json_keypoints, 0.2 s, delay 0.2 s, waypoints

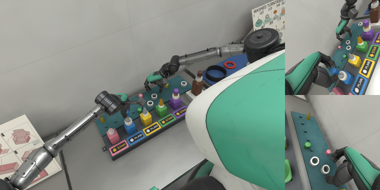R 606 -135 78, -1 0 -100, 79 61 -1, 46, tips 14 16 124, 24 77 125, 6 77 125, -10 40 66, -22 39 59. L 481 87 188, 0 0 -100, -87 50 0, 15, tips 15 -33 124, 24 -64 125, 6 -62 124, -10 -42 56, -22 -42 51. Base. Camera 45 194 776, 61 -27 -74, -50 -86 -10
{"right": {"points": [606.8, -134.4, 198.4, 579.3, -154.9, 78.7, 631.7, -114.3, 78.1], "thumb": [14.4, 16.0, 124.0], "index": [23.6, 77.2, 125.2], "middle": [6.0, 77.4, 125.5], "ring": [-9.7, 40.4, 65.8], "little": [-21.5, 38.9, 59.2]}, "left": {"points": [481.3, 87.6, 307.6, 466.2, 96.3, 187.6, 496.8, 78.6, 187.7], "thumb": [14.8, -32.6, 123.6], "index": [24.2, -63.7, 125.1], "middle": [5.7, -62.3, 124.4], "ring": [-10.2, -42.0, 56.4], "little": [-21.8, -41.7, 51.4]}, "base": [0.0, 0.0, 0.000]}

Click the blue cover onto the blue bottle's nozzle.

{"right": {"points": [612.1, -135.4, 181.0, 585.6, -155.6, 61.1, 638.0, -115.7, 60.9], "thumb": [14.5, 16.1, 124.0], "index": [23.7, 77.3, 125.2], "middle": [6.0, 77.8, 125.4], "ring": [-9.8, 40.5, 65.2], "little": [-20.8, 39.5, 59.5]}, "left": {"points": [480.9, 86.6, 307.5, 471.5, 91.7, 187.6, 489.5, 81.2, 187.5], "thumb": [16.1, -46.2, 119.2], "index": [22.7, -56.7, 123.0], "middle": [5.4, -56.7, 122.2], "ring": [-10.1, -43.5, 55.6], "little": [-21.2, -40.8, 52.0]}, "base": [0.3, 0.0, 0.000]}
